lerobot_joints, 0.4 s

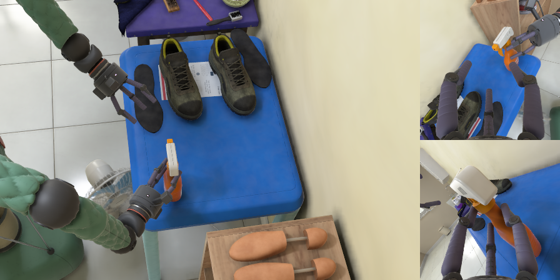R joints 50 46 37 74 95 74 12, 559 -351 848, 85 52 -5, 51 -85 -10, 48. L joints -20 33 44 82 126 30 10, 557 -205 963, 41 -78 -47, -89 -46 0, 76. Torso joints 259. Camera 255 -935 2207, 29 39 -87, 86 -50 6
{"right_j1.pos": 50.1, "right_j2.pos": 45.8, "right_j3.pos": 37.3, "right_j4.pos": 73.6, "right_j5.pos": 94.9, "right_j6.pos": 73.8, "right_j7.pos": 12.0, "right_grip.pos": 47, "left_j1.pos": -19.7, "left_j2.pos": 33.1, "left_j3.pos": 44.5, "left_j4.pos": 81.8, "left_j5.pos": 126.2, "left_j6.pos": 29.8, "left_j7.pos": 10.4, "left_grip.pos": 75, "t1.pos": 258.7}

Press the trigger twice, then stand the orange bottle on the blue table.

{"right_j1.pos": 50.2, "right_j2.pos": 45.9, "right_j3.pos": 37.3, "right_j4.pos": 73.5, "right_j5.pos": 94.9, "right_j6.pos": 73.8, "right_j7.pos": 12.0, "right_grip.pos": 75, "left_j1.pos": -19.7, "left_j2.pos": 33.1, "left_j3.pos": 44.5, "left_j4.pos": 81.8, "left_j5.pos": 126.2, "left_j6.pos": 29.8, "left_j7.pos": 10.4, "left_grip.pos": 75, "t1.pos": 258.7}
